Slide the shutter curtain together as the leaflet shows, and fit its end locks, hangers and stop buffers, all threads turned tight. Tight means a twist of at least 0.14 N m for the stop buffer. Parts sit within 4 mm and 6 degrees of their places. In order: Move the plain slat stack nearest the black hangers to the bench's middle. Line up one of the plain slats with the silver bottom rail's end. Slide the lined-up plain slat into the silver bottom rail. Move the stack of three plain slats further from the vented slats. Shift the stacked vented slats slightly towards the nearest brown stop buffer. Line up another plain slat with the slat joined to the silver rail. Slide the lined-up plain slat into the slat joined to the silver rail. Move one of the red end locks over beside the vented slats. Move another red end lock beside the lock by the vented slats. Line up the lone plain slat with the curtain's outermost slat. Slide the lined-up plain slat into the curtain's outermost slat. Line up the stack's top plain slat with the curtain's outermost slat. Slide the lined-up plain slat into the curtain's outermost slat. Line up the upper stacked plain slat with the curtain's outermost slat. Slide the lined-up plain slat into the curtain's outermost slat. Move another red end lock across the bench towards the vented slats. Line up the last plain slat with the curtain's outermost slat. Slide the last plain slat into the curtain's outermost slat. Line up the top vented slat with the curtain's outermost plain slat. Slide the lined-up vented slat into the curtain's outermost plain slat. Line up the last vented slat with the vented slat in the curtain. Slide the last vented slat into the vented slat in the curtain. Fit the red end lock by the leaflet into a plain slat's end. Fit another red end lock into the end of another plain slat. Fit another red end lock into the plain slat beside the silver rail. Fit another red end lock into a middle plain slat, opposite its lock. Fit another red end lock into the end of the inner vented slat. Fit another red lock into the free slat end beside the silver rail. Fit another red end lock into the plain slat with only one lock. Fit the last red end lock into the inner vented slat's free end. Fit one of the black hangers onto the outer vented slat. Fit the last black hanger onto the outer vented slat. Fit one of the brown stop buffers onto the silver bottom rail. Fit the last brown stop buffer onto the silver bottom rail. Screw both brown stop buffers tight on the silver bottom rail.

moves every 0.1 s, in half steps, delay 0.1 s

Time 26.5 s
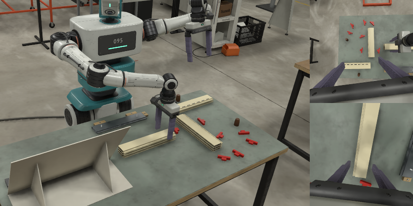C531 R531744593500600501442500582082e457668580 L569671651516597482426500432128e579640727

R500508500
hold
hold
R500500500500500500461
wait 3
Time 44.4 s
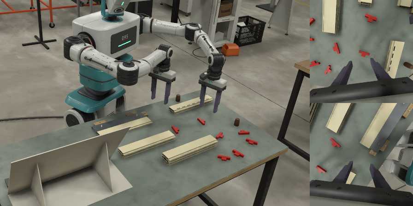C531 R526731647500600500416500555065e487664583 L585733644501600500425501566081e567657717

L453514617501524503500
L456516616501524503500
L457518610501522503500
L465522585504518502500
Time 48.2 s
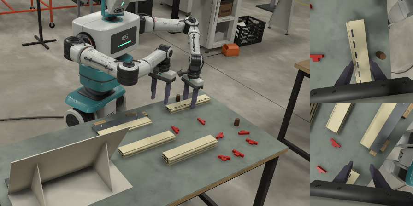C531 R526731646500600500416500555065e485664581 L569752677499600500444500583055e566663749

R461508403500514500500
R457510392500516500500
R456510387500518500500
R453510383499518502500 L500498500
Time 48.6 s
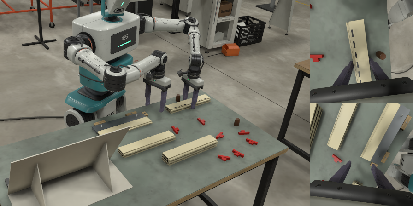C531 R517733625501600500423500564082e467665564 L569752677499600500444500583068e566663749

R453508383499516502500 L500488500
R455508384499516502500 L500474500
R455510384499518502500 L502446501
R456510387499518502500 L500422500
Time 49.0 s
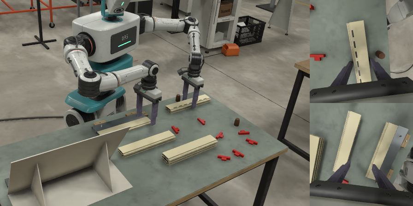C531 R507735599500600501432500573082e443665554 L569747677499600500444500583068e565661750

R456508387497516501500 L500418500
R457508392497514501500e416490490 L499430502
R466508412500512500500 L500460500
R476504437500510500500 L500488500
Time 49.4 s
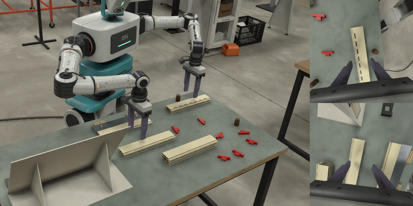C531 R498736575500600500441500581082e425664551 L569731677500600499444500583068e565656752

R487504467
R496500489497502501500
L500500500
hold
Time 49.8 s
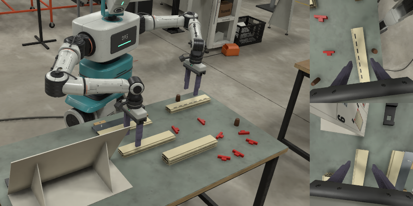C531 R495737569500600500444500583082e422664551 L569731677499600500444500583068e565656752

R501504498
R502526496
R502548496
R501554498
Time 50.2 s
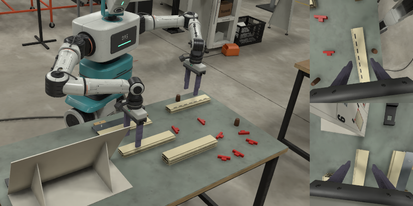C531 R496741568500600500444500583082e423666551 L569731677499600500444500583068e565656752

R501546498
R500526500
R500508500
hold
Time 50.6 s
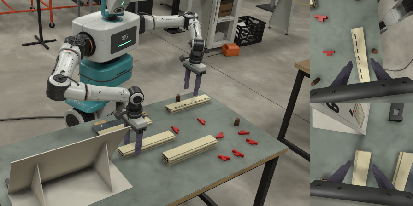C531 R496749568500600500444500583082e424668552 L569731677499600500444500583068e565656752

hold
R500500500500498500462
hold
R500500500500500500500
hold
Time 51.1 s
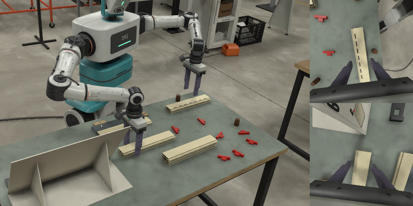C531 R496749568500600500443500582070e424668552 L569731677499600500444500583068e565656752

hold
hold
R501482503
R505450507
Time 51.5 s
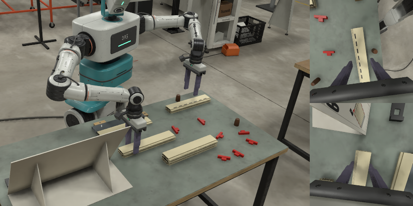C531 R496748568500600500443500583055e424668552 L569731677499600500444500583068e565656752

R519438529
R540452564e557484502
R557474588e584490506
R563490598
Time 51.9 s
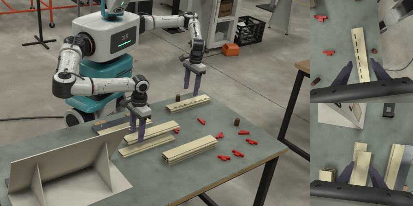C531 R503737580500600499444500583055e434665552 L569731677500600500444500583068e565656752

R565498603
R564498605
R563500603
R563500603
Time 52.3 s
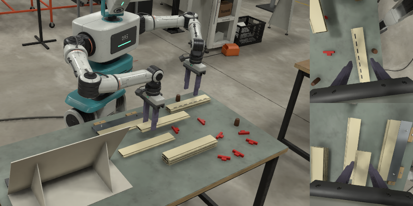C531 R517737603499600499444500583055e457667559 L569731677500600500444500583068e565656752

R565500603
R565498603
R557508593
R546524574
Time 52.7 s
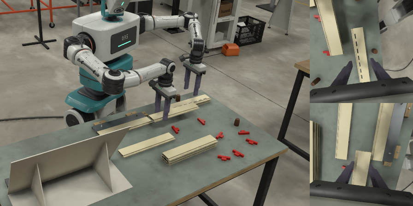C531 R531738625499600499444500583055e478668573 L569731677499600500444500583068e565656752

R532538547
R516542521
R504532506
R500514500
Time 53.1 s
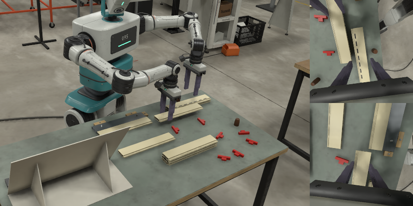C531 R535746632499600500444500583055e482673579 L569731677499600500444500583068e565656752

hold
hold
R502512501
R502526501
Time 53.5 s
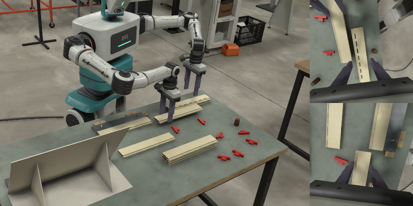C531 R535747632500600500444500583055e482673579 L569731677499600500444500583068e565656752

R500528500
R497520496
R492512494501500498500
R485504490
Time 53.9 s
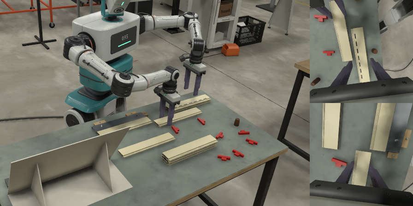C531 R535752631500600500443500582055e481676579 L569731677499600500444500583068e565656752

R477502484
R470502479
R465500476
R467500477
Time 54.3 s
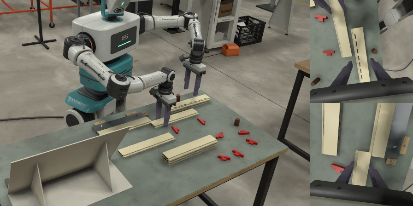C531 R529752628500600500443500582055e478675575 L569731677499600500444500583068e565656752

R480502486
R494502495
hold
hold
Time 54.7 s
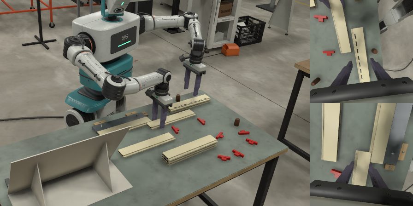C531 R526752625500600500443500582055e474675571 L569731677499600500444500583068e565656752

R500502500500500500510
hold
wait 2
R500498500
R500486500
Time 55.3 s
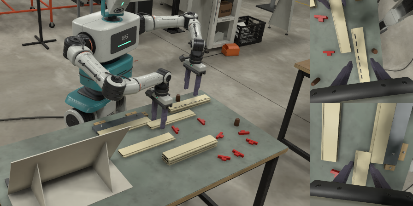C531 R526752625500600500443500582065e474675571 L569731677499600500444500583068e565656752

R504476497
R513482482
R520496468e496486494
R520504468
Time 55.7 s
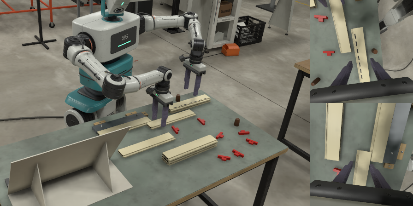C531 R527748623500600500443500582065e474673570 L569731677499600500444500583068e565656752

R516504477
R510506489
R498506495
R470506479
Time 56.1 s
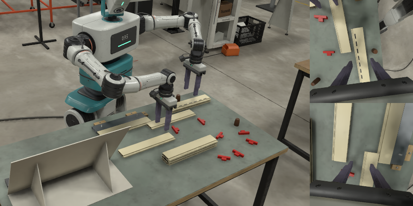C531 R530749618500600500443500582065e473672570 L569731677499600500444500583068e565656752

R441506457
R422506446
R415506442
R413506441
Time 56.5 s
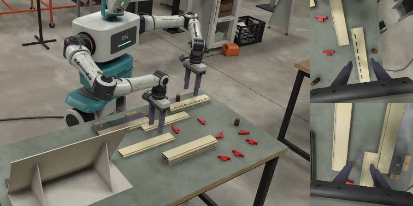C531 R518749610501600500443500583065e458672560 L569731677499600500444500583068e565656752

R413506441
R413506441
R413506441
R413506441
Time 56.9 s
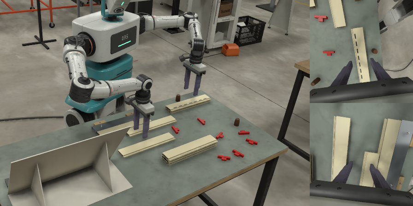C531 R500749597501600500444500583065e436670553 L569731677499600500444500583068e565656752

R414506444
R420506449
R433506460
R461506476
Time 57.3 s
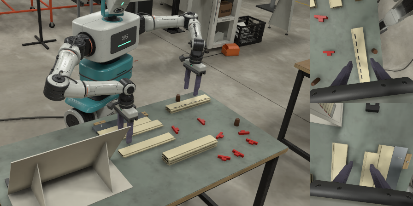C531 R485749587501600501443500583065e419668552 L569731677499600500444500583068e565656752

hold
hold
hold
R496506496498498499500
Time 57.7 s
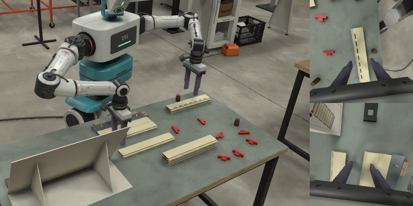C531 R480749584500600501444500583065e413667552 L569731677499600500444500583068e565656752

R492506494
hold
hold
hold
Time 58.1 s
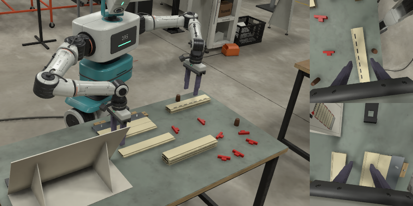C531 R479749584500600500443500582065e412667552 L569731677499600500444500583068e565656752

R496494498 L510506462500504500514
R496478498 L520512423500508500500
R501450498e496478498 L527516395500510500500e520502396
R500428500 L531518384501512498500e510502385
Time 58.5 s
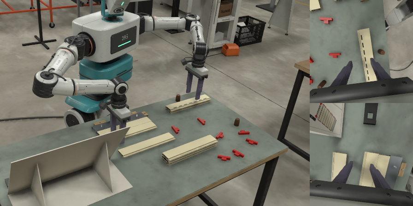C531 R479744583500600500443500582065e411665552 L572733663499600500448499585068e568657737

R500426500 L531520379499514497500e501512376
R500438500e500486500 L529522383498512499500e491516382
R500464500e503490499 L525526410498510499500
R500488500 L517530444
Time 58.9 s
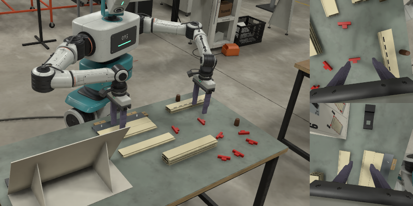C531 R479731583501600500443501582065e410661552 L578738639499600501456498590082e566660712

L509520473
hold
L501502498
hold
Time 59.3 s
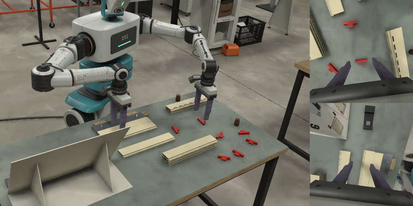C531 R479731583500600500443500582065e410660552 L579740636499600500456499590082e565662709

hold
hold
L503524499500502500500
L503548499
L500554500
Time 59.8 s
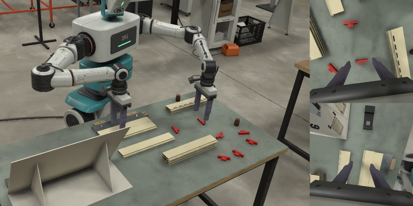C531 R479731583500600500443500582065e410660552 L580742636500600500457500590082e565663709

L500544500
L500526500
hold
hold
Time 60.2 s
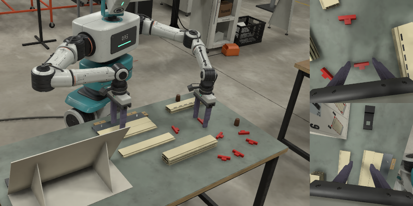C531 R479731583500600500443500582065e410660552 L580752636499600500457499590082e565668707

hold
L500500500498500499469
hold
hold
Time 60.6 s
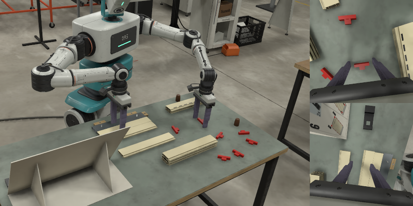C531 R479731583500600500443500582065e410660552 L579752636500600499457500590082e565668708

hold
hold
hold
hold
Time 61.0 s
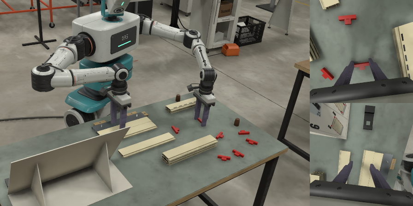C531 R479731583500600500443500582065e410660552 L580752636500600499457500590056e565668708

hold
L500480500500500500494
L497446501
L474428503500498500500e506456514
L435436510502494501500
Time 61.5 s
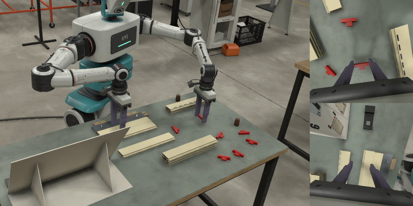C531 R479731583500600500443500582065e410660552 L577742636500600499457501590056e566662710

L403458517502490501500
L384482518502488501500
L374498520502488501500e500490500
L372502519501490503500e498492495
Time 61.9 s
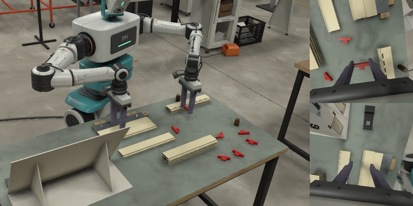C531 R479731583500600500443500582065e410660552 L554737640501600500449501586055e567658713

L384512518501490503500
L407532517501492503500
L439544510501494503500
L471550504
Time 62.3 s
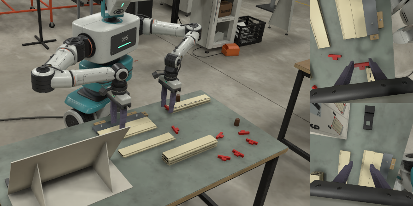C531 R479731583500600500443500582065e410661552 L534742643500600500444500583055e566661710

L491548500
L498544499
L500532500
L500514500
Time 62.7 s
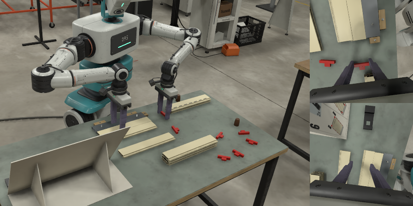C531 R479731583500600500443500582065e410661552 L533752643500600500444500583055e565666709

hold
hold
L500502500500500500526
hold
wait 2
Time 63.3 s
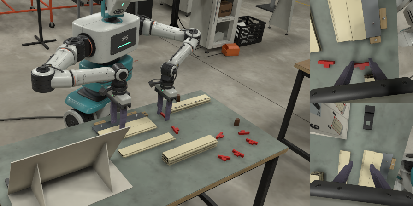C531 R479731583500600500443500582065e410661552 L533752643500600500444500583070e565666709

L500500500
hold
L500492500
L500482500
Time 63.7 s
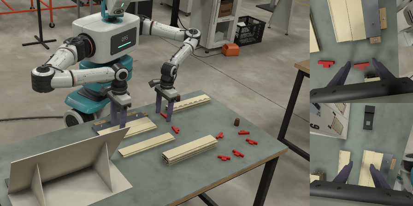C531 R479731583500600500443500582065e410661552 L533752643500600500444500583081e565666709

L502462496
L504438491500502500500
L511436468500508500500
L528452429500514500500
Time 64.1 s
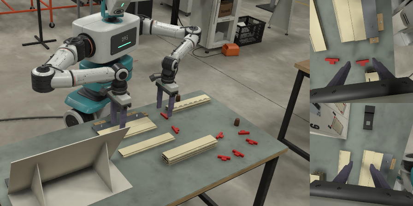C531 R479731583500600500443500582065e410661552 L533742642500600499445500583081e566662709

L538474401502520501500
L543492390500522500500
L539508403498520499500e464508424
L527520431499514497500
